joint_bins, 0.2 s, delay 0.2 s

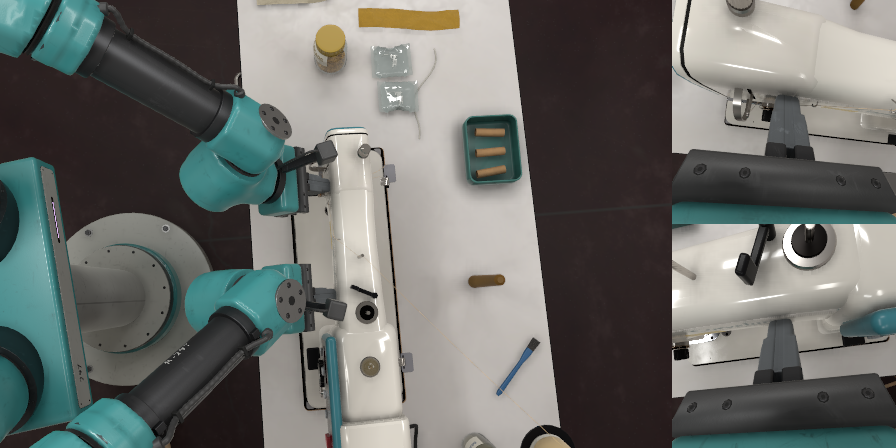R joints -15 33 108 97 -30 89, 612 -122 970, 61 -9 -78, -14 -99 1, 0. L joints -18 36 102 107 -22 68, 639 43 980, 62 -9 -78, -14 -99 0, 0. Camera 629 -119 1834, 3 11 -99, 98 -22 1

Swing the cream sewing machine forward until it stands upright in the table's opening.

125 126 136 122 127 139 0 126 125 137 117 128 142 0
